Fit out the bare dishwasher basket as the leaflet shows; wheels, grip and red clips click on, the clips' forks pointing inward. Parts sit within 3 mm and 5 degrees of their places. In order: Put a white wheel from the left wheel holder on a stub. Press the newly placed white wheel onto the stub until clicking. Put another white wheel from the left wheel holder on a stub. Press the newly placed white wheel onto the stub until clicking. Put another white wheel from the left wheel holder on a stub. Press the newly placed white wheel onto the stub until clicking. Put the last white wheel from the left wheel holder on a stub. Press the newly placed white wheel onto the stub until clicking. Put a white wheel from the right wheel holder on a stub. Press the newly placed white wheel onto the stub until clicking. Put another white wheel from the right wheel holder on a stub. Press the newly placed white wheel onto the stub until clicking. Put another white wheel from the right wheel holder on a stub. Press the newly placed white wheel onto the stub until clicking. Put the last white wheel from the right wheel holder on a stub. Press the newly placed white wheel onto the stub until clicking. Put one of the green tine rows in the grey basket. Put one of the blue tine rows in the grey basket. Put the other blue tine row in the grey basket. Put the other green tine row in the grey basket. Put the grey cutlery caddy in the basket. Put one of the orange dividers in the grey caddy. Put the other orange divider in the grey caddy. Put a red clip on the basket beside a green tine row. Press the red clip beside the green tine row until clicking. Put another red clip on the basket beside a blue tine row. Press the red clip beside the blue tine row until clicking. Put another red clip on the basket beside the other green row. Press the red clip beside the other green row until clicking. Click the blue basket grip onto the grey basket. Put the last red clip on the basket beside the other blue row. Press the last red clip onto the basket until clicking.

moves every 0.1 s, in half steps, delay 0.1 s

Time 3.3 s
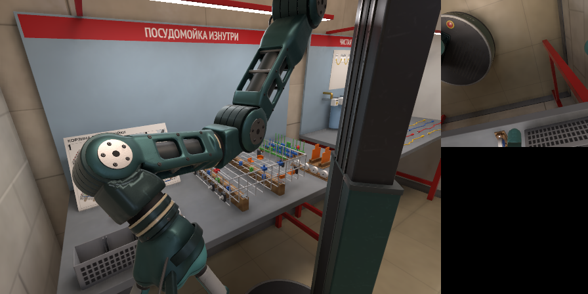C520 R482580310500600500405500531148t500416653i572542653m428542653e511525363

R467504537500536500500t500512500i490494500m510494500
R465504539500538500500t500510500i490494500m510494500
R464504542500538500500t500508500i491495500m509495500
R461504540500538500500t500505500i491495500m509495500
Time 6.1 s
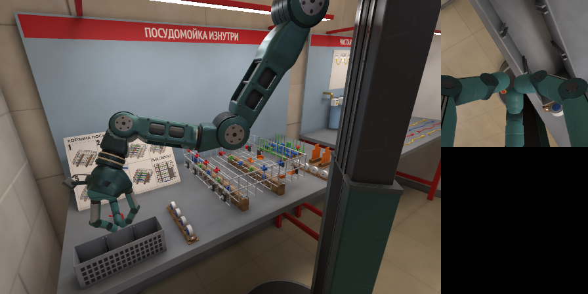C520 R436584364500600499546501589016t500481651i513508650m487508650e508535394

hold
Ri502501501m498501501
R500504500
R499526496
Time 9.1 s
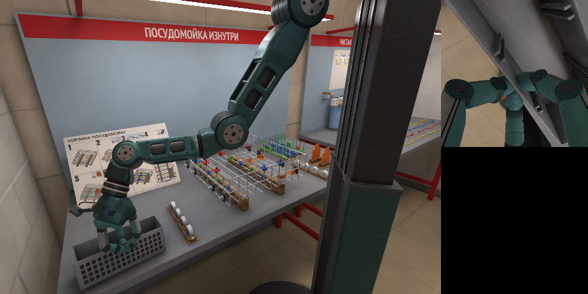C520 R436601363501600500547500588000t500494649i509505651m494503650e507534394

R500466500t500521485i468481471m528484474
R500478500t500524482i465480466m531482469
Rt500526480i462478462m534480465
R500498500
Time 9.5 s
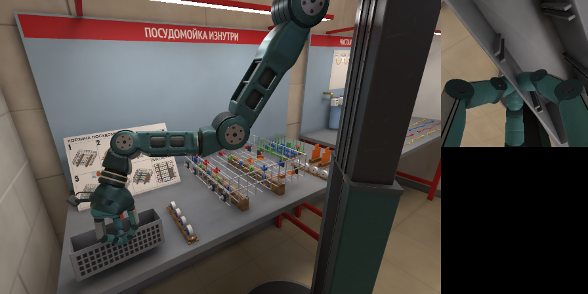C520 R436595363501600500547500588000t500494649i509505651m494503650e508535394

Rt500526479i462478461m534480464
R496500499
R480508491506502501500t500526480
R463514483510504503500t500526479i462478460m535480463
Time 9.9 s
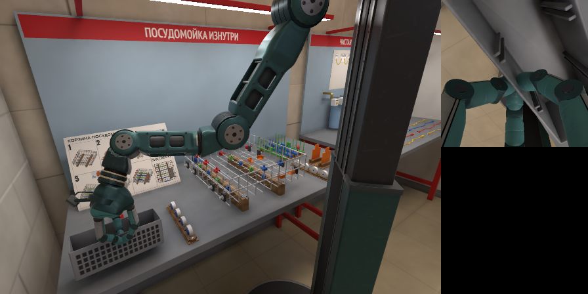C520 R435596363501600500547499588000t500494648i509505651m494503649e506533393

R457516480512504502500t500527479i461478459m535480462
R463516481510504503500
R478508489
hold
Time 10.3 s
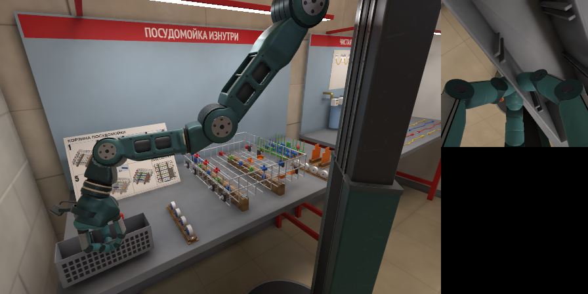C520 R427599359500600508550493586000t500494648i509505651m494503649e498526388

hold
hold
hold
hold
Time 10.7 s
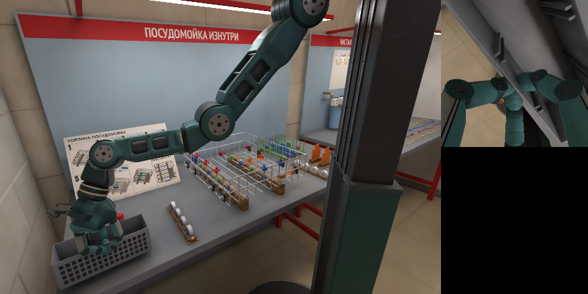C520 R427599359499600508550493586000t500494648i509505651m494503649e498526388

R498510498502502500500i461478460
R498520500504502499500
R500520500
R502514500
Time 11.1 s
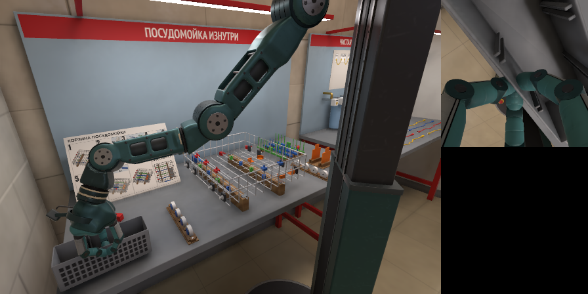C520 R426602359500600510551491586000t500494648i509505651m494503649e496525387

R500510500m535480463
R500510500
R500506500t500526479
hold
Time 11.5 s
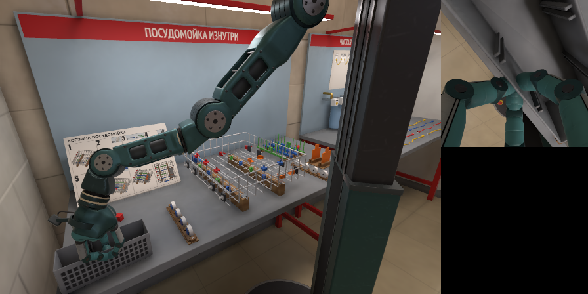C520 R426604359500600510551492586000t500494648i509505651m494503649e495524387

hold
Rt500525481i463479463m533481466
R500500502t500522484i466480468m530482471
Rt500514490i474485479m522487481
Rt500498499i493496494m504498496
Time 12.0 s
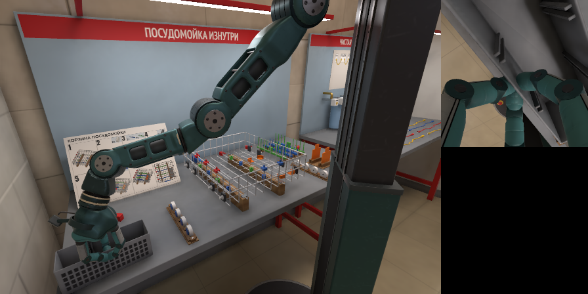C520 R426605359500600510551492586000t500494649i509505651m494503649e495524387

Rt500486504i507504501m489506503
Rt500486504i510506501m487507503
Rt500486504i510506502m487508504
Rt500494501i506504501m493504502
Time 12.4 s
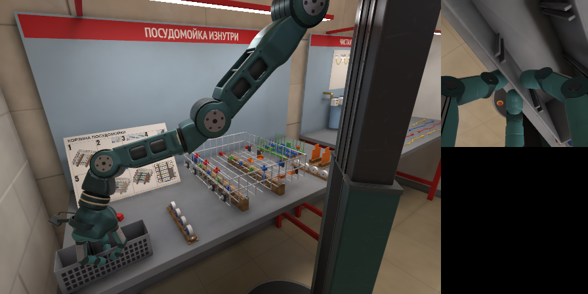C520 R426605359500600510551492586023t500480652i517510652m484509652e495524387

Rt500499500i502501500
hold
hold
R500478498i499500500
R502456502500502498500t500497500i502501501m497502500
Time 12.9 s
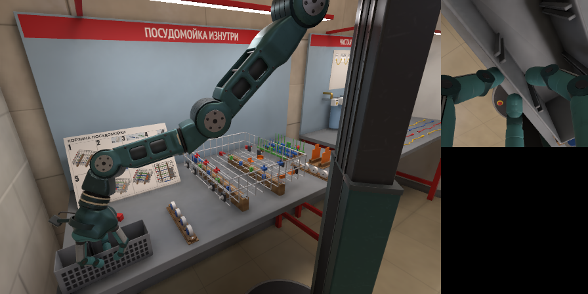C520 R426603359500600510551492586027t500479652i519511652m481511653e496525387

R520442515504510497500t500491500i507504501m493504500
R543444532509520495500t500490500i509505500m491505500
R565456545513526494500t500492500
R579470555515528492500
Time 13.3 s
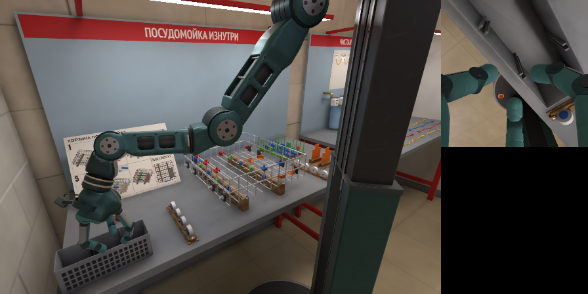C520 R434592365504599515560486579045t500469652i526515652m474515653e506533390

R586486560513528492500
R584498561513528492500
R584512561515528492500
R583526559515528492500
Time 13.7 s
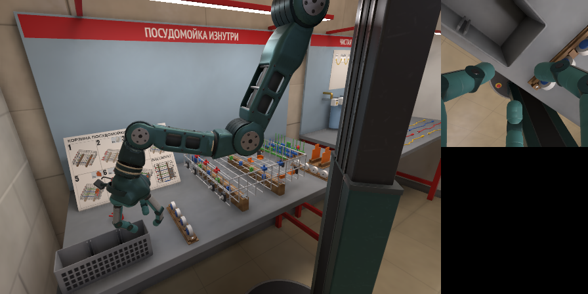C520 R452591378512597522574476563048t500468653i528516652m472516653e520541395

R579542553513526494500
R570552548513524494500
R559552542511520494500
R545544532509516495500
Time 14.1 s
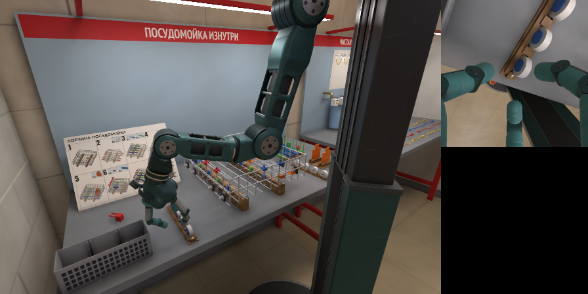C520 R467600388521594527582468547048t500468653i528516652m472516653e533545399

R525526517506510497500
hold
hold
hold
R500528498
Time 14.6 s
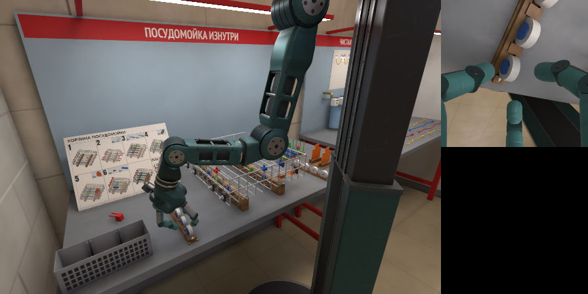C520 R471604390523593529584466542048t500468653i528516652m472516653e535546400

R501554496
R501556496
R500540498t500503500i498499500m503498500
R500522500t500509500i493496500m505497500
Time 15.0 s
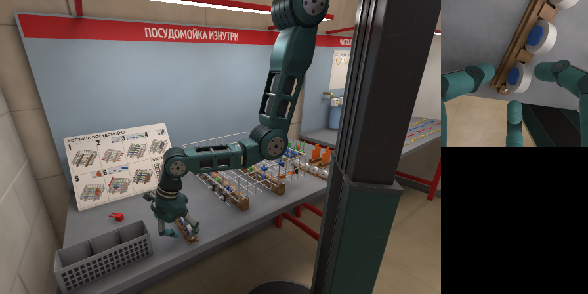C520 R471613390523593529584466542048t500468653i528516652m472516653e535546399

R500510500t500507500i491495500
Rt500505500i496498500m505497500
Rt500504500i501500500m505497500
Rm506497499
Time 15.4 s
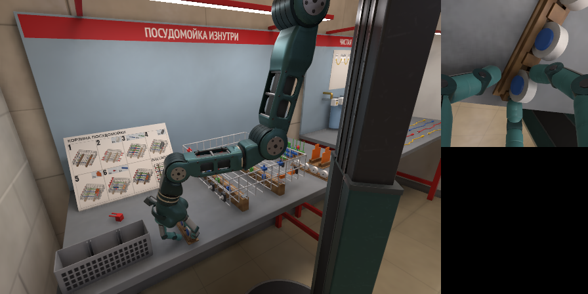C520 R471615390523593529584466543037t500475652i523514653m475515653e534545399

hold
Rt500502499i495497498m505497498
Rt500505497i489494496m510494496
Rt500510495i484491493m515491493
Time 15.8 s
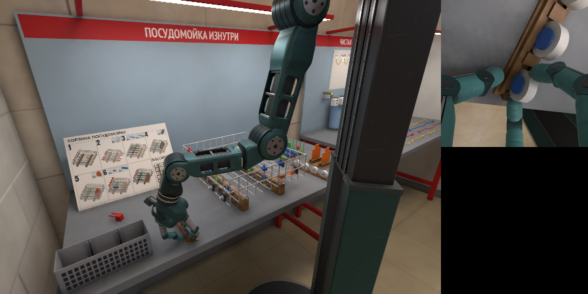C520 R471615390524593528584466543034t500479652i524514652m476514653e534546399

Rt500510495i482490492m517490492
R498498500t500507497
R500490500
R500480500
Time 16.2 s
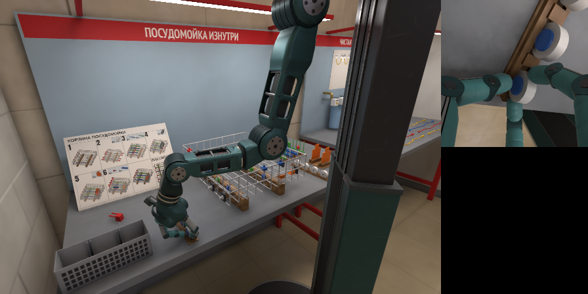C520 R471614390523593529584466543025t500489647i522513652m477513652e535546399

R500472500
R500468500
R500470500
R500482500
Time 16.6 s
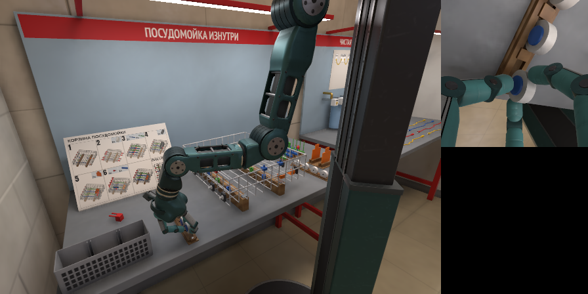C520 R471609390523593529584466543025t500490647i522513652m477513652e535546399

R500494500
hold
hold
R520496523496500499500
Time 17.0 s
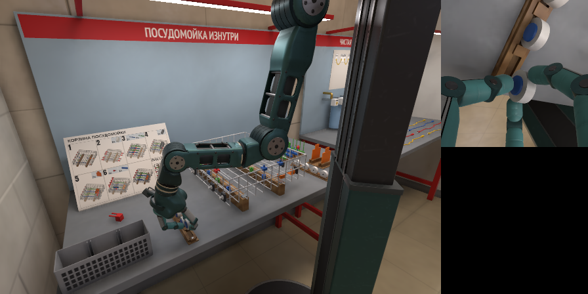C520 R471607390523593529584466543025t500490647i522513652m477513652e535546399

R541490547493500497500
R556488563491500495500
R561486570489500496500
R563486572489500494500
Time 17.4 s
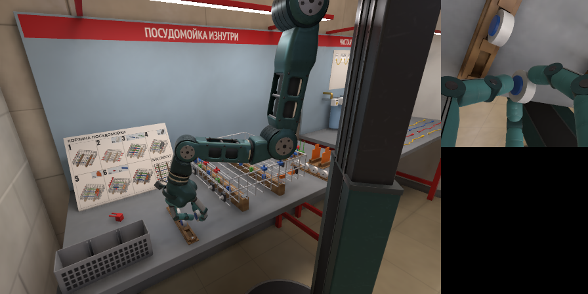C520 R481605401525594522583467545025t500490647i522513652m477513652e546547404

R560488568491500493500
R551490557493500495500
R541492543495500497500
R524494523
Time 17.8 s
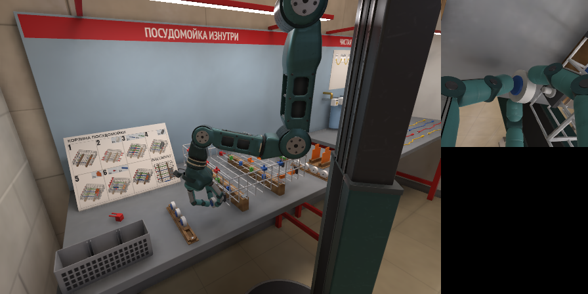C520 R492603413528594517582467547025t500490647i522513652m477513652e556547404

hold
hold
hold
hold
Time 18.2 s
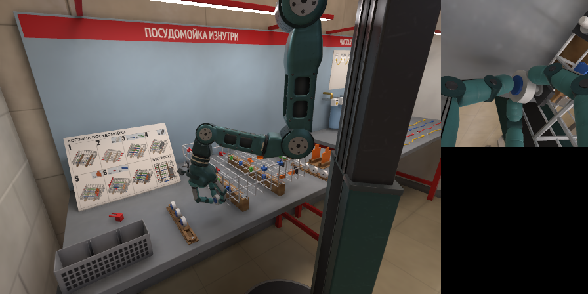C520 R493602414529594517582467547025t500490647i522513652m477513652e556547403

hold
R503500504
R505500507498498500500
R507500507
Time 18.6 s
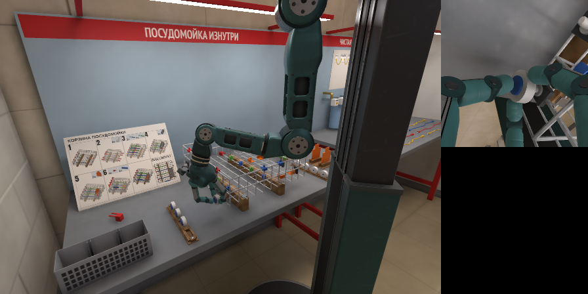C520 R494602415529594517582467547025t500490647i522513652m477513652e556547403

R507500503
R507500503
R505500503
R507500505
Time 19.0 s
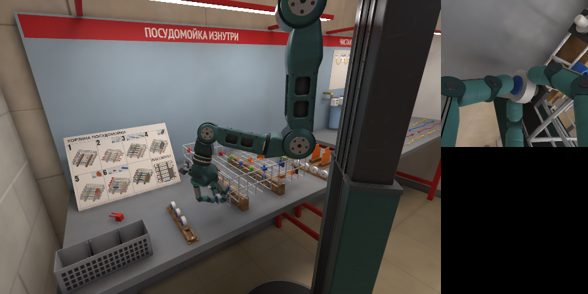C520 R495602416528594516581467548025t500490647i522513652m477513652e558547403

R507500505
hold
hold
R500500500
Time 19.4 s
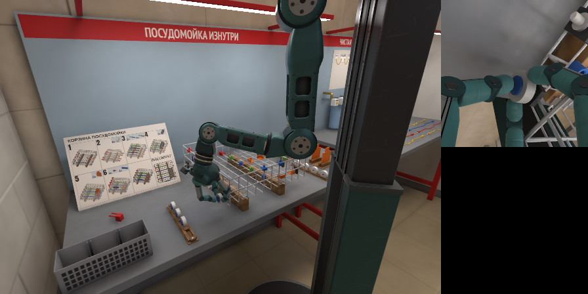C520 R496602416529594516581467548025t500490647i522513652m477513652e558547403

hold
R500500500502500498500t500499501i485491493
R502502500508500487500m516491493
R502506500516500473500t500498501i486492494
R498506500519500465500t500494502i490494496m511494496
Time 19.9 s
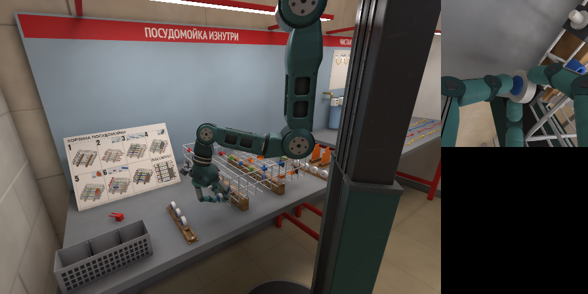C520 R496603416537590522578457546025t500489648i522513652m477513652e554547404

R498506500517500467500t500486504i499499499m502499499
R500504500511500480500t500482504i504503500m496502500
R500502500505500491500t500485503i505503501m496503501
R493500495i505503501m496502501
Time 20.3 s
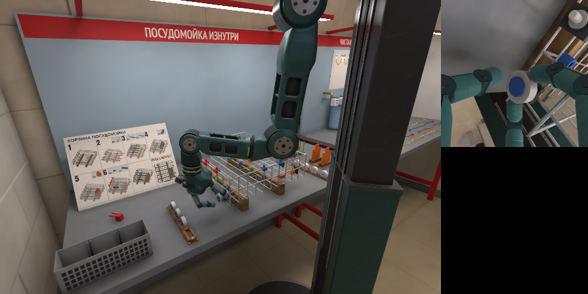C520 R496603416551581529569441541041t500472652i525514652m475515652e545547404

R484500488i503502501
R482500486i501500500m499500500
R484502490
hold
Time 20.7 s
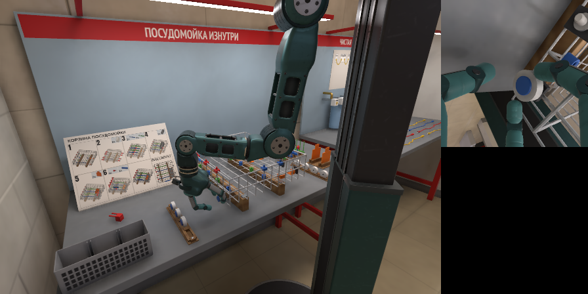C520 R493603414552581529569441541047t500468652i528516653m473516653e542547404

hold
hold
Rt500505500i495497500m505497500
hold
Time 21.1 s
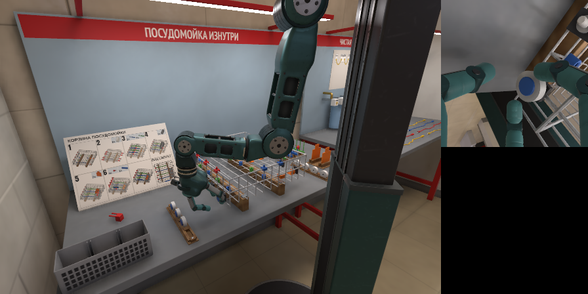C520 R493603414551581529570441541045t500469653i527515653m473515653e542547404

Rt500505500
Rt500505500i495497500m505497500
Rt500505500i495497500m505497500
Rt500505500i495497500m505497500
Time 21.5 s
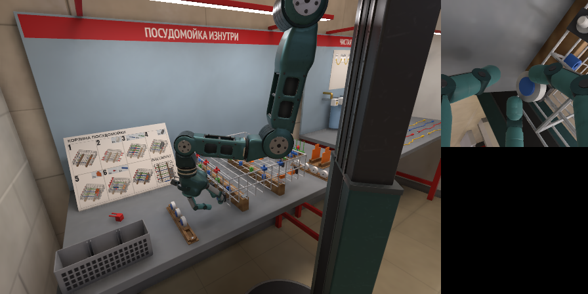C520 R493603414551581529569441541032t500476653i522512653m479512653e542547404

Rt500505500i499500500m505497500
Rt500505500i500500499m505497500
Rt500505500m505497500
Rt500505500m505497500
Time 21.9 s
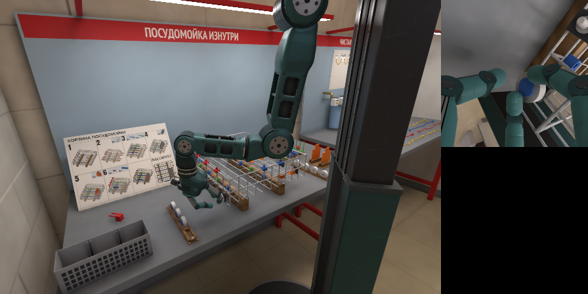C520 R493603414551581529569441541023t500482653i522512653m485509653e542547404

Rt500505500m505497500
Rt500505500m505497500
Rt500505500m505497500
Rt500505500m506497500
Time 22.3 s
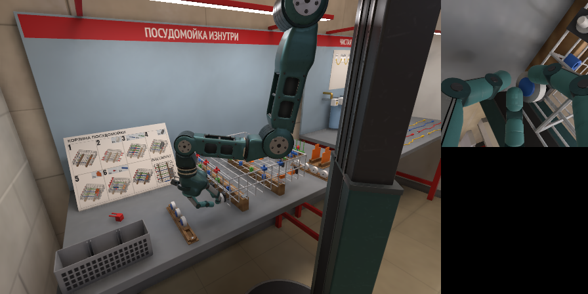C520 R493603414551581529569441541015t500488653i522513653m491505653e542547404

Rt500505500m506497499
Rt500505500
Rt500502499i497498499m503498498
Rt500503498i495497498m505497497
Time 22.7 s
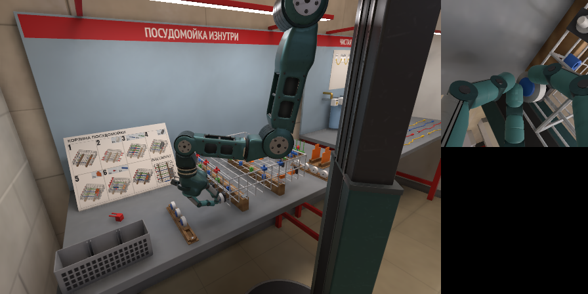C520 R493603414551581529569441541011t500492653i522513653m494504654e542547404

hold
Rm505497497
hold
hold
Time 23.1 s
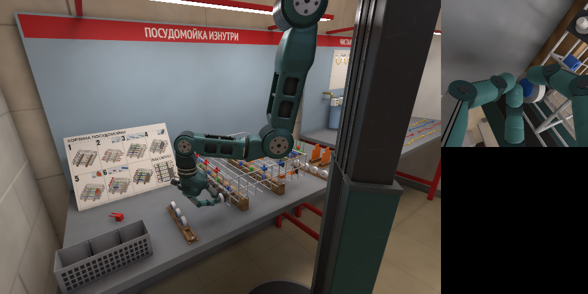C520 R493603414551581529569441541009t500492653i521512652m494503653e542547404

hold
Rt500502498
hold
Rm504498497
hold
Rt500502499
hold
hold
hold
hold
hold
hold
hold
Rm503498498
hold
Rt500501499
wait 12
R506500501
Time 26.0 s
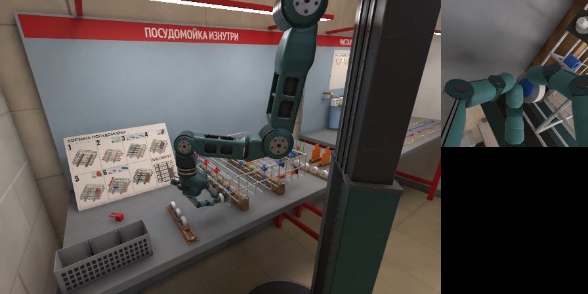C520 R493603414551581529569441541010t500491652i521512652m494503652e542547404

R513500504
R520500509
R524500511
R530500514
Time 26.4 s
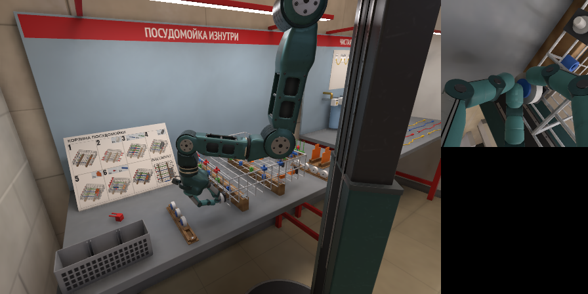C520 R494603415550582529570442542008t500490652i519511652m496502651e544547404

R537500515
R539502515
Rm498501501
R525504506t500503498
